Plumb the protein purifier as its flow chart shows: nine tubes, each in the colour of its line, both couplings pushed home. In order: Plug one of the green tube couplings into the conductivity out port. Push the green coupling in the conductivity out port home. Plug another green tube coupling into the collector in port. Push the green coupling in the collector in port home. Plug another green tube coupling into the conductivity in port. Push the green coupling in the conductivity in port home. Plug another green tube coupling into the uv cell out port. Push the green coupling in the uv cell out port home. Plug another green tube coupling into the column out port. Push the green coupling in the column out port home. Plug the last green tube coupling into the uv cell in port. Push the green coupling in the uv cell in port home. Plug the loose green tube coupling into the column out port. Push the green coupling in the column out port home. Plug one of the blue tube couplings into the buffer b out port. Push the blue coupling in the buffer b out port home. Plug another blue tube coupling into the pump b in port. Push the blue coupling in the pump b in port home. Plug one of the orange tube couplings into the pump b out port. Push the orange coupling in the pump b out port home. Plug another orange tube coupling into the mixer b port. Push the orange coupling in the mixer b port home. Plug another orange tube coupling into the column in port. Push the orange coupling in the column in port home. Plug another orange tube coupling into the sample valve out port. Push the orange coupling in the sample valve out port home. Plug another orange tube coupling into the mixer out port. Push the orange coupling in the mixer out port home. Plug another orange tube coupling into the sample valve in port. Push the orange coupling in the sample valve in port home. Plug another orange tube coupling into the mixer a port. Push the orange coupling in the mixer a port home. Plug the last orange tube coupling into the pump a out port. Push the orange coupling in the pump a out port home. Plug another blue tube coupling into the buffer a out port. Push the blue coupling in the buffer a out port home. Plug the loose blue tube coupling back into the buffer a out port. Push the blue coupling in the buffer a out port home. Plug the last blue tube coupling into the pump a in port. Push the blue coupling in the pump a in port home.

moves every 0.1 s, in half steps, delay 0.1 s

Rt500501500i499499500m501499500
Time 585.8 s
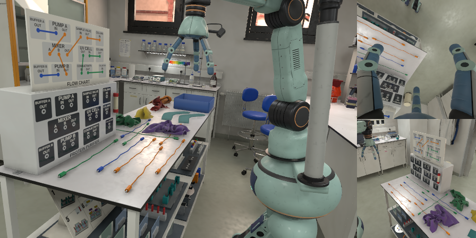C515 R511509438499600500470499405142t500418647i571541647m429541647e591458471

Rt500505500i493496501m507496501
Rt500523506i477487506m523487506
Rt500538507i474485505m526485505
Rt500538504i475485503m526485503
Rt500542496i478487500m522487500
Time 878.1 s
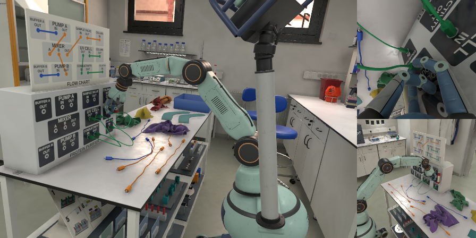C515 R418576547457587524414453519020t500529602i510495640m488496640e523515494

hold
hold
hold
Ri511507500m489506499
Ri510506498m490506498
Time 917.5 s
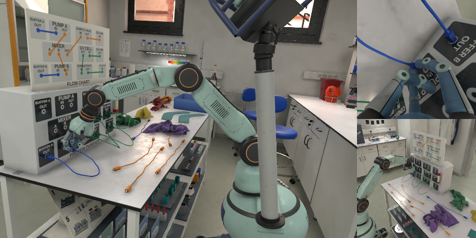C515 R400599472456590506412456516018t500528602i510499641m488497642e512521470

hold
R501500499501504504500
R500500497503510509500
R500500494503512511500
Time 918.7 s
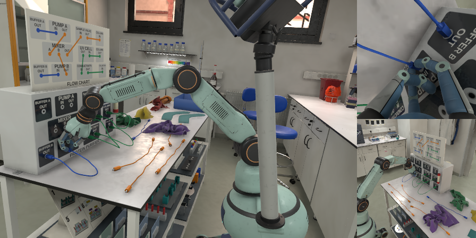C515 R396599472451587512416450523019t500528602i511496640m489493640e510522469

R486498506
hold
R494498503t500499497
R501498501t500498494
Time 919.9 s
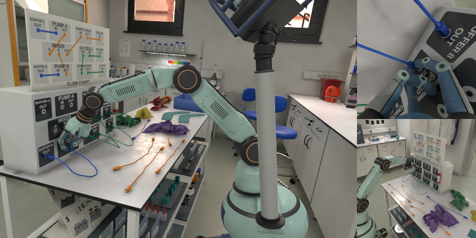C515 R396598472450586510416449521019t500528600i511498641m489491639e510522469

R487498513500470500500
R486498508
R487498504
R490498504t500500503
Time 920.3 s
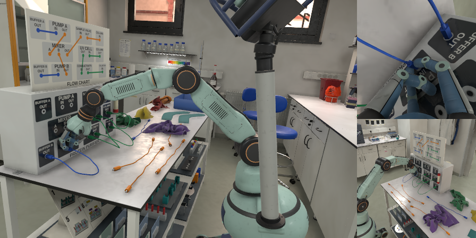C515 R395598473450586502414450506020t500527600i511496640m490489638e510523472

R500498503t500500501
R508500500t500499495
R508500500t500498495
R506498500t500500498m519504490
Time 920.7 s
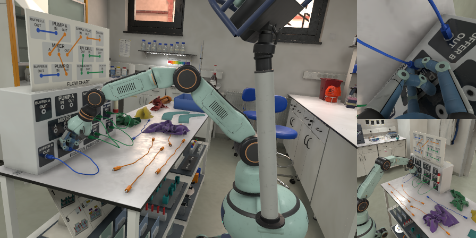C515 R396598473449586502414449506018t500526597i511498641m489492640e511521472

Rt500501503i479496487m519502489
hold
Rt500501504i498501498m497503501
Rt500501503i510506498m488507500
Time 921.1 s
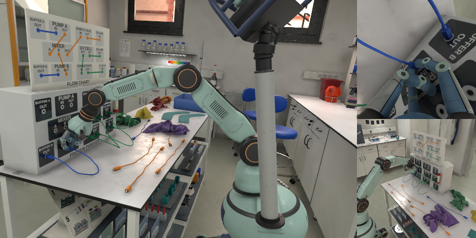C515 R396598473449586502414449506018t500527600i510498641m489492640e511521472

Rm490506499
Ri512507500m488508500
Ri505506505m496509505
Ri499504505m504511506
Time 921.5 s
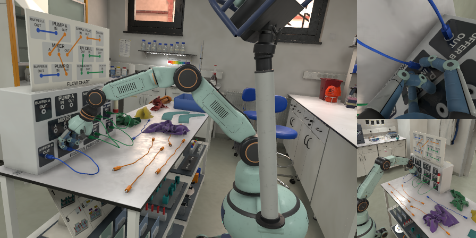C515 R396598473449586502414449506032t500528602i522506641m478499640e511521472

Rt500500499i497502504m513514504
Rm515513503
Rt500500501m512515503
Rt500500501m502517504
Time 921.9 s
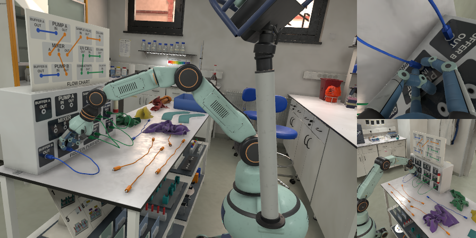C515 R397598474449586502414449507024t500528601i519508645m489504644e512521472

Rm493518505
Rm486515503
Rm487508500
R492496500t500488521i498501502m496502500
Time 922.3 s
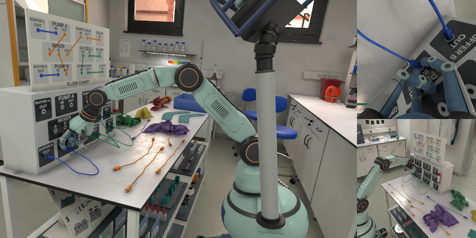C515 R397598473449586502414449507026t500528602i519508645m487507646e512520472

R499474501t500451543i502504502m491506502
R507452499t500452538m490509503
R511452497494502506500m490511503
R511466497487510513500t500486505m493510502
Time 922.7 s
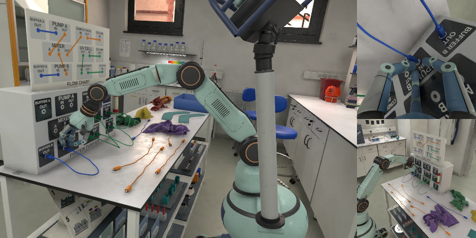C515 R398592473449586502414449507024t500485644i520511647m480509646e514519472

R511478497476522524500m495507501
R513486496464532535500m500501500
R516496499460540539500m503497500
R516506499459544541500m504496499
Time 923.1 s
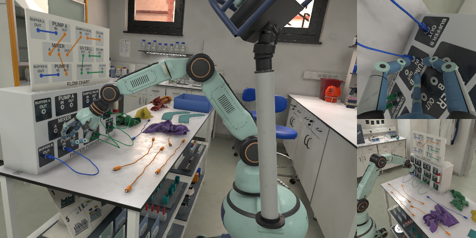C515 R400587472432573497430437534035t500477646i521512647m475516647e522511473

R509514497460544539500m503497499
R503516497463542537500
R500518497467540538500m501499500
R497520497469540539500
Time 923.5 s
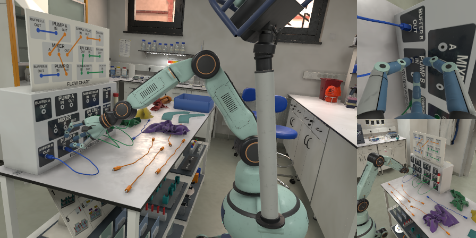C515 R401589472414551503466438570032t500476646i521512647m479513646e526508473

R496520496473542541500
R496522499477540539500
R497530500484530530500
R494534500491518517500
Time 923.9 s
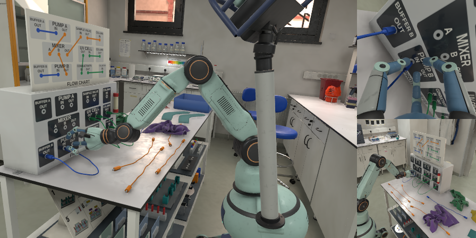C515 R400594472406526523507450586032t500476646i521512647m479512647e517515467

R494532500497510508500
R496524499
R499514499
R500504500500500497500
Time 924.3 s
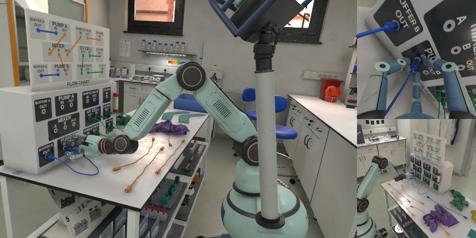C515 R399600472406523527513452587032t500476646i521512647m479512647e513519466

hold
R500500500500500500500
hold
hold
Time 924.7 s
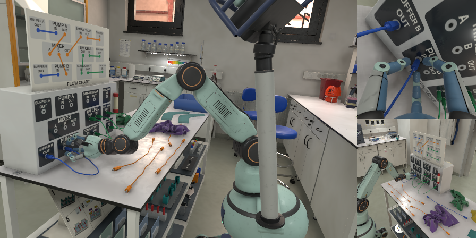C515 R399600472407524527513452587032t500476646i521512647m479512647e513519466

R499502501491500503500t500504500i495497500m504497500
R497502500484500507500
R497502500489500506500t500504500i495497500m504497500
R500500500496500501500t500504501i495497500m505497500
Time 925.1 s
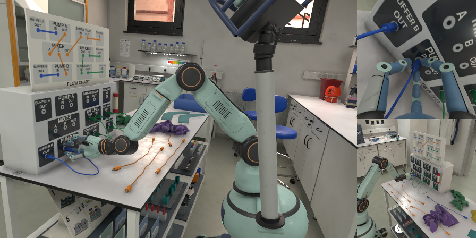C515 R399600472406523525514458590024t500480646i517510647m482510647e513519466

R500500500t500504500i495497500m505498500
Rt500505500i495497500m505498500
R497500500t500506500i495497500m505497500
Rt500505500i495497500m505497500
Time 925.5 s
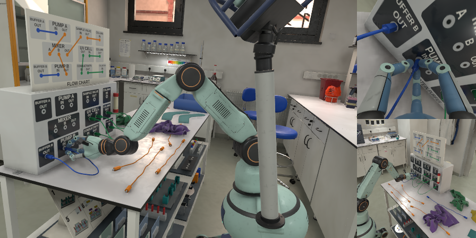C515 R399600472406523525514459590013t500485647i511507647m487508647e513519466

Rt500507497i491495495m509494495
Rt500521487i474485479m527485479
R496500501t500532476i463478462m538478462
Rt500526482i468481471m533481471
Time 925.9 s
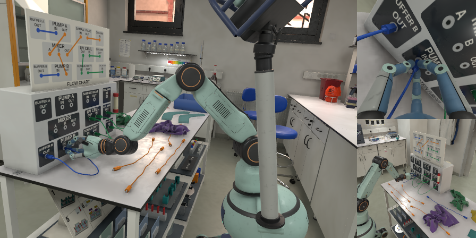C515 R398600472406523525514459590007t500488646i509505646m489507646e512520466

R494502503t500527481i467481469m533480469
R489502503t500526482i468481470m533480470
R484502504t500528480i466480467m535479467
R482502504t500531477i463479462m538478462
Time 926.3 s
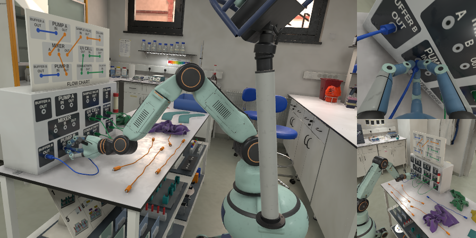C515 R398600472406523525514459590007t500488646i508505646m489506646e512520466

R479504507t500534473i461477457m540477456
R476504507
hold
Rt500533474i461477456m540477457
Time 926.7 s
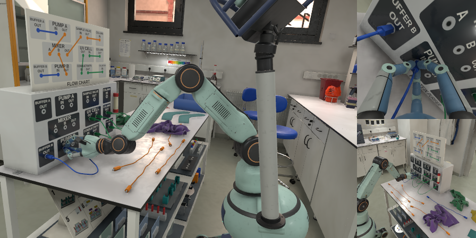C515 R396599473406523525514459590006t500489645i508505645m490506646e511521467

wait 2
R491504503
R496504501
R500504500
R503502500
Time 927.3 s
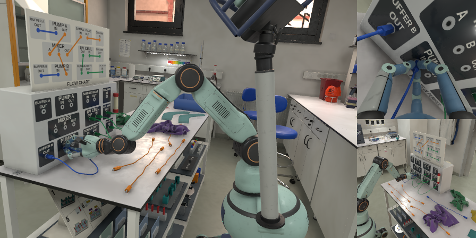C515 R397599473406523525514459590006t500489645i508505646m490507646e512520467

R503502500
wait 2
Rt500519489i476486482m524486482
Rt500499500i499500500m501500500
Rt500498500i501501500m498501500
Rt500496500i503502500m497502500
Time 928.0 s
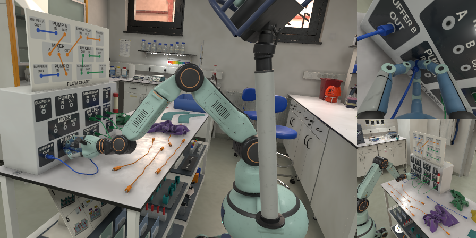C515 R397600473406523525514459590008t500487646i509506646m489507646e512520467

Rt500490500i510506500m492504500
Rt500489500i511506499m491504500
Rt500494501i509505500m494503500
Ri503502500
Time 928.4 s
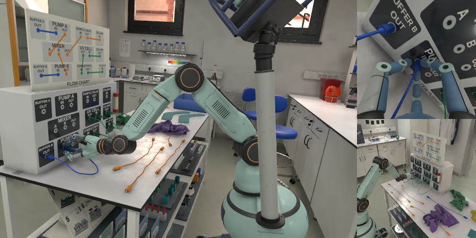C515 R397600473406523525514459590029t500476646i519511646m481511646e512520467

R510488499
R525466494499498501500
R551448497494494497500
R581442502486488489500
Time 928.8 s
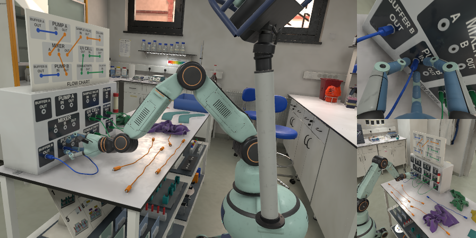C515 R401595472406523524513460591032t500476647i521512646m480512646e518514468

R602446515477488480500
R610456529475490474500
R613466540473494470500
R609476547473498464500
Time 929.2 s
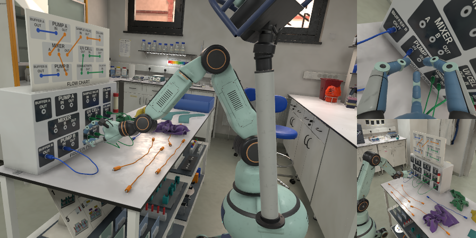C515 R420586475408536513502471596032t500476647i521512646m480512646e537501472

R607482554479506459500
R603486564486514455500
R589490556492516458500
R566496547497516466500
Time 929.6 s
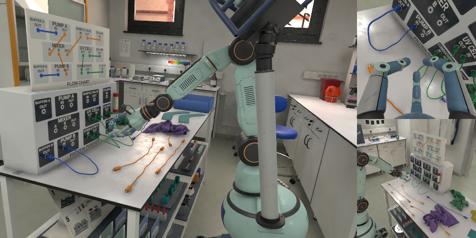C515 R443582486422562508500486599032t500476647i521512646m480512646e561492473

R552500544503518472500
R546500541504518473500
R551500543506520472500
R565504551512528463500
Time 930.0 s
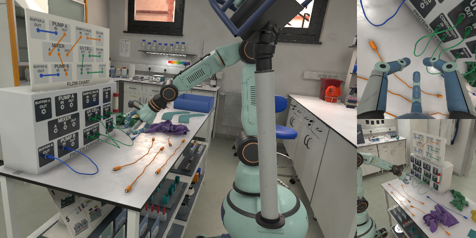C515 R456582495438577516508485599032t500476647i521512646m480512646e569491472

R576512560519536456500
R576518563524538456500
R573528560527536456500
R566538556530534456500
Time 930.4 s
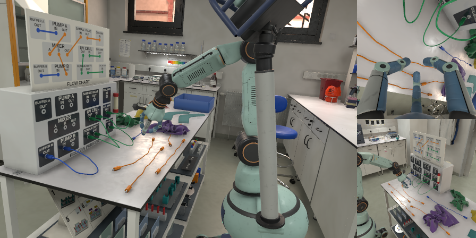C515 R473585507468587537524470592032t500476647i521512646m480512646e569491472

R558550550533530456500
R545564540531524458500
R531568528526516461500
R517562514519508468500
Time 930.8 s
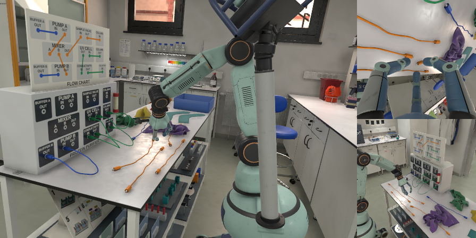C515 R486595518505581558529443577032t500476647i521513646m480512646e553494474

R507546504511504480500
R504524501506502492500
hold
hold
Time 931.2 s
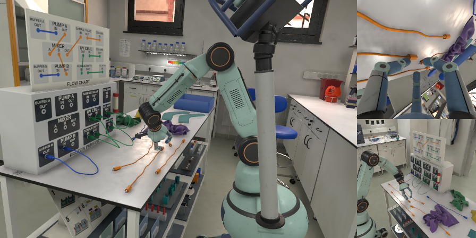C515 R489605520520573565522432570032t500476647i521513646m480512646e540500475

hold
Rt500514500i502501500m497501500
Rt500528489
Rt500534477
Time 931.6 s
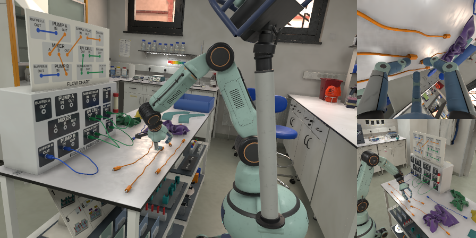C515 R489605520520573565522432570030t500480647i521513646m479512646e540500475

Rt500533468
Rt500525471
Rt500515481
Rt500506487
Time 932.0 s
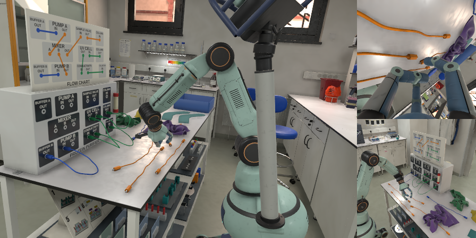C515 R489605520520573565522432570034t500523615i523514646m477513646e540500475

Rt500501493
Rt500500495
Rt500499497
hold
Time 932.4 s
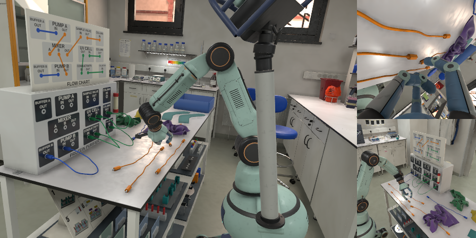C515 R489605520520573565522432570038t500528601i523514646m477513646e540500475

hold
R497512500
R494524497500500497500
R494532497t500500501
R497534497
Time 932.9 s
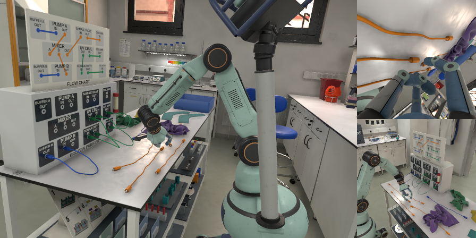C515 R488609520521573565521432570038t500528600i523514646m477513646e536502475

R500530497t500501501
R499520499t500501501
R500510500
R500504500
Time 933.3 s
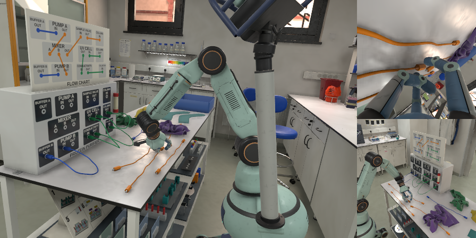C515 R488614520521573565521432570038t500529602i523514646m477513646e532504476

hold
hold
Ri492495500m508495500
Ri483489494m517490495
Ri482489493m518490493
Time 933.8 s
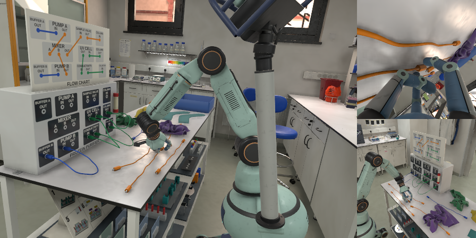C515 R488614520521573565521432570033t500529602i519512647m480511647e532504476

Ri481487489m520488489
Ri481487486m520488486
Ri481488486m520489486
Ri480489486
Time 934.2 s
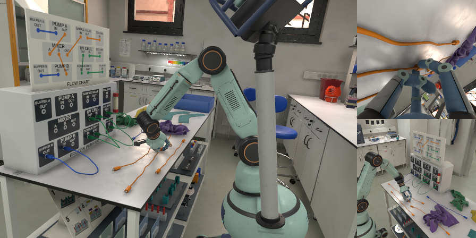C515 R488614520521573565521431570020t500529602i512504643m488504643e533504476

Ri480491487
Rm519493488
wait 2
R500480500499498501500
R499450499499494501500
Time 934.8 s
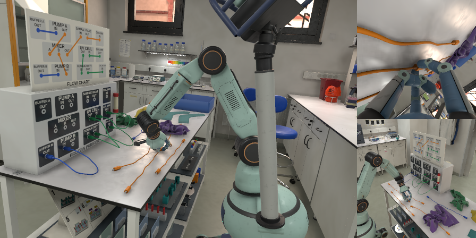C515 R488613520521573565521432570019t500529602i512502642m488502643e533504476

R489422486500484500500
R475408466499474499500
R464408449499466499500
R455414440500458500500
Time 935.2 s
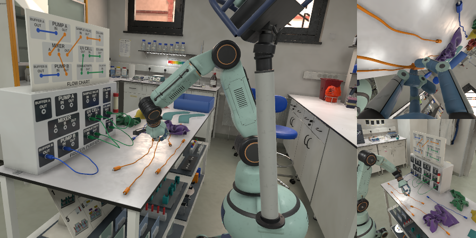C515 R484596515511574567511432573019t500529602i511498641m488499642e544498474

R449422437500454500500
R445432436497452500500
R441440437497452500500
R438450440500452500500
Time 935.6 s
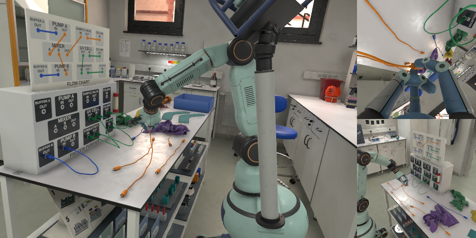C515 R471578499484574565482433572019t500529602i511497641m488499642e557493472

R431464442500450500500
R427478443497450500500
R421494449497450500500
R415508454497450500500
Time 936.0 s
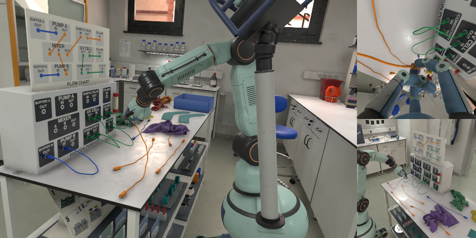C515 R457572488465575557460433563019t500529602i511497641m488499642e557493472

R414524464497452500500
R411540473499450501500
R410556483499450501500
R408566492497452500500
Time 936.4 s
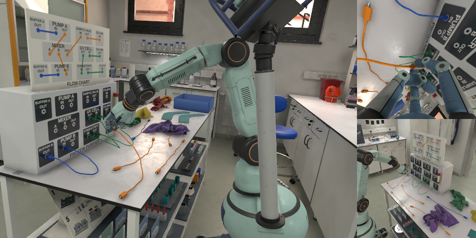C515 R437578480447575540439434544018t500529602i511497641m488499642e549495470

R411572504496456501500
R414572512496462501500
R416564518499470501500
R424550519499480501500
